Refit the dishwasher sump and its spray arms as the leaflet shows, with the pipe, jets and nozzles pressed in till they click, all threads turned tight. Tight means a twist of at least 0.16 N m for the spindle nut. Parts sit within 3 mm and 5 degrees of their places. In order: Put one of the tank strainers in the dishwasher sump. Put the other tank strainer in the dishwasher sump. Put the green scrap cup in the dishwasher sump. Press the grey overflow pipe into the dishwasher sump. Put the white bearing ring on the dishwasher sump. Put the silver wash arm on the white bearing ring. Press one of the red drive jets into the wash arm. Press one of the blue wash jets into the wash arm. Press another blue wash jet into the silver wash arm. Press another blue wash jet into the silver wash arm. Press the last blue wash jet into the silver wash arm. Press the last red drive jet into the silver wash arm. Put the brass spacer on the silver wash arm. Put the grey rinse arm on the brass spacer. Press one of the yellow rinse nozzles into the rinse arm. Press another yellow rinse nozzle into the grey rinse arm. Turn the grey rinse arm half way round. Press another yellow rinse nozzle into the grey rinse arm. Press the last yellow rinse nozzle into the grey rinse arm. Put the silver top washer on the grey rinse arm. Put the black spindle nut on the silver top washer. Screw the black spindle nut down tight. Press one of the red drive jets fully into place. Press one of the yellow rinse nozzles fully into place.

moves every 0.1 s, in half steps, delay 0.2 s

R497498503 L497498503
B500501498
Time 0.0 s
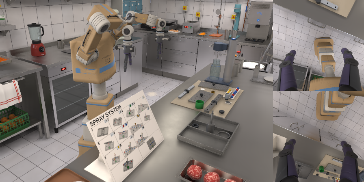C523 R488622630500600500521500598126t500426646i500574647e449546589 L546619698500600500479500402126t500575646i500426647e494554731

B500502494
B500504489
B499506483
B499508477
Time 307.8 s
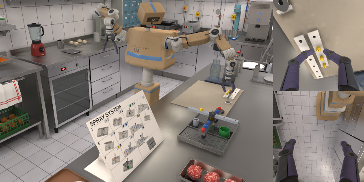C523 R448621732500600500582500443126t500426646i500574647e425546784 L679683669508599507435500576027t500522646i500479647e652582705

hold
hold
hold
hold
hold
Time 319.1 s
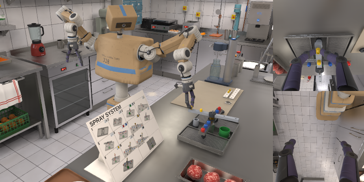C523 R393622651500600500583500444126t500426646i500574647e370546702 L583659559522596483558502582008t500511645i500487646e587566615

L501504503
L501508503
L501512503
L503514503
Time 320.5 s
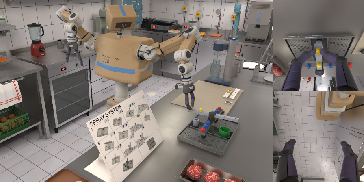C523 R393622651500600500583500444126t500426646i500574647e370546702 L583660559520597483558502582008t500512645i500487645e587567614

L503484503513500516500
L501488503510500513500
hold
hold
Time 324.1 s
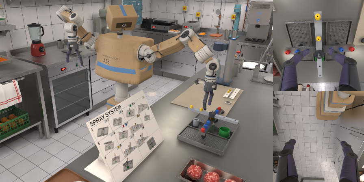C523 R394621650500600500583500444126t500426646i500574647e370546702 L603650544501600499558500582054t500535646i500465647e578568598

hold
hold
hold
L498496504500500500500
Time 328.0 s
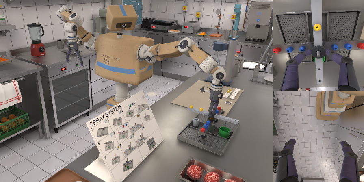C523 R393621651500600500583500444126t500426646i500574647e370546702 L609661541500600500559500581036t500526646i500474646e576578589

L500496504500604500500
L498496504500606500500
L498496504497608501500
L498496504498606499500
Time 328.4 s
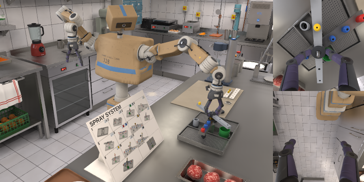C523 R393622651500600500583500443126t500426646i500574647e370546702 L609661541500600500597500525036t500526646i500474646e575575590

L498496504498608499500
L498496504500606500500
L500496504500606500500
L500496504500604500500
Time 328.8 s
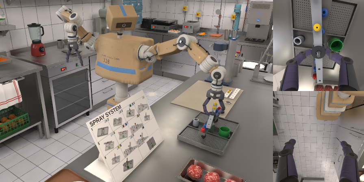C523 R393621651500600500583500444126t500426646i500574647e370546702 L609661541500600500586500449036t500526646i500474646e574572590

L500496504499606502500
L498496504497608501500
L498496504497608501500
L498496504500594500500
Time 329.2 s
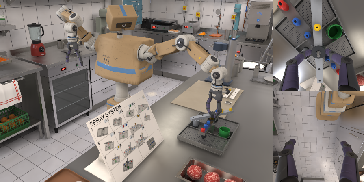C523 R393622651500600500583500444126t500426646i500574647e370546702 L609661541499600501526501403036t500526646i500474646e571571589

L500496504500574500500
L500496504498558499500
L500496504498554499500
L498496504500542500500
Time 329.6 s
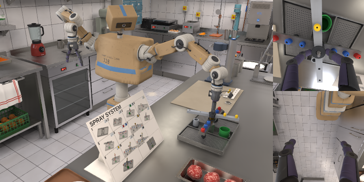C523 R393622650500600500583500444126t500426646i500574647e370546702 L609661541500600501463501407036t500526646i500474646e570571587

L498496504499520502500
hold
hold
Lt500494499i500507499
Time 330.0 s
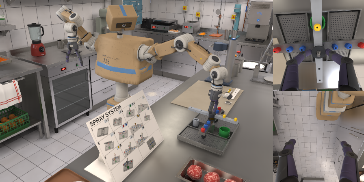C523 R393622651500600500583500444126t500426646i500574647e370546702 L609661541499600500442500419036t500526646i500474646e569571587

Lt500498500i500503500
Lt500501500i500499500
Lt500503500i500497500
Lt500505500i500495500
Lt500508500i500493500
Lt500505500
hold
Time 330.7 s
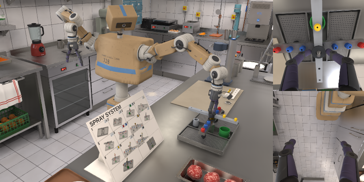C523 R393621651500600500583500444126t500426646i500574647e370546702 L609661541499600500442500419042t500530646i500471647e569571587

hold
hold
L501492503
L501474503
L498454504500498500500
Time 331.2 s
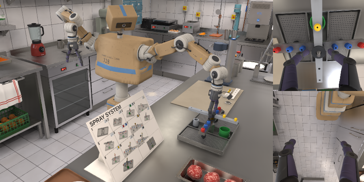C523 R393621651500600500583500444126t500426646i500574647e370546702 L609661541499600500442500419052t500534646i500466647e569571587

L498438510501484498500
L500434515501468498500
L504456521501450498500
L506486527502434501500
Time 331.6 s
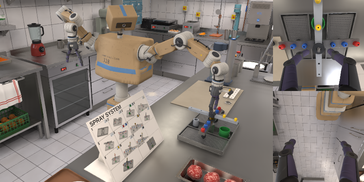C523 R394621651500600500583500444126t500426646i500574647e370546702 L609653541500600500446500416052t500534646i500466647e568567589

L506502527501428498500
L506504527501426498500
L503502528501426498500
L503502528501430498500
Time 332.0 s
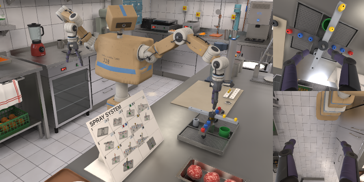C523 R394621651500600500583500444126t500426646i500574647e370546702 L610648546500600501486501401052t500534646i500466647e568562592

L505502528502428496500
L505502528502426496500
L505502528501428498500
L505502528501428498500
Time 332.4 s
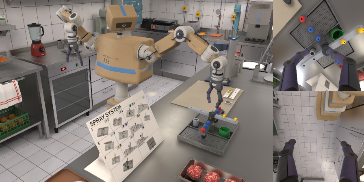C523 R393622651500600500583500443126t500426646i500574647e370546702 L611650551501600501539501408052t500534646i500466647e570560596

L505502528500426496500
L503502528500428496500
L503502528499428497500e508498512
L505504528499426497500e511500511
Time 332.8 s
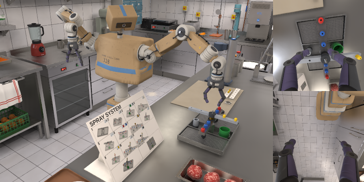C523 R394621651500600500583500444126t500426646i500574647e370546702 L613651556502600502581499441052t500534646i500466647e573559600

L506502527500428496500
L505502528499428497500
L505502528499428497500
L505504528500428496500
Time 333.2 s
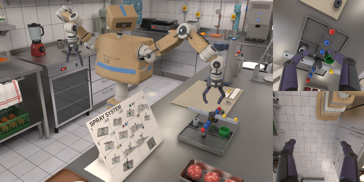C523 R393621651500600500583500443126t500426646i500574647e370546702 L614652561503600502599497490052t500534646i500466647e575559604

L504504526500428496500
L503502528498426495500
L505502528497428497500
L505502528497430497500
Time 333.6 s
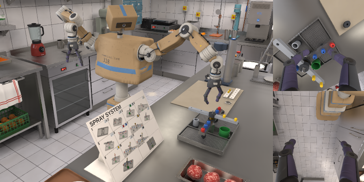C523 R393622651500600500583500444126t500426646i500574647e370546702 L615653567505600503590494543052t500534646i500466647e579560609

L506504527498428495500
L506502527498428495500
L505502528497426497500
L505502528497428497500
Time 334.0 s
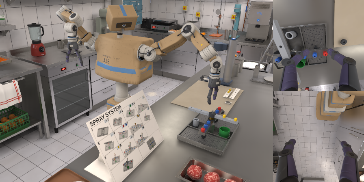C523 R393621651500600500583500443126t500426646i500574647e370546702 L617655572506600504557494582052t500534646i500466647e583561614

L505502528498426495500
L503504528498428495500
L504504526496428494500
L506502527496430494500
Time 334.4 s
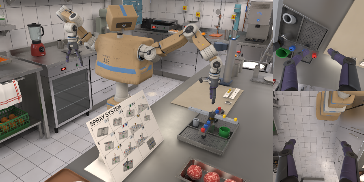C523 R393621651500600500583500444126t500426646i500574647e370546702 L618656577507600505505495600052t500534646i500466647e587564619

L506500527496432494500e507506514
L503502523497442497500
L501502518499456497500
L502500512499472497500
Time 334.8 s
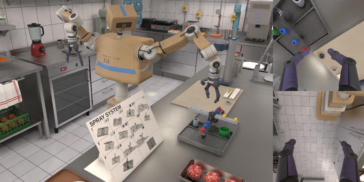C523 R394622651500600500583500444126t500426646i500574647e370546702 L619657582508600506455498589052t500534646i500466647e590566624

L501498507498486499500
hold
hold
hold
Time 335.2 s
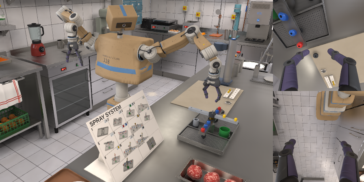C523 R393621651500600500583500443126t500426646i500574647e370546702 L620658585508599507436500577052t500534646i500466647e591567626

B498500500
B492500500
B483500500
L501496507 B473500500
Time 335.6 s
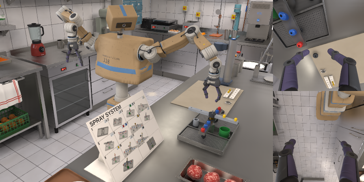C523 R394622651500600500583500443126t500426646i500574647e370546702 L620658585508599507436500577052t500534646i500466647e591567626

B463500500
B455500500
B448500500
B442500500
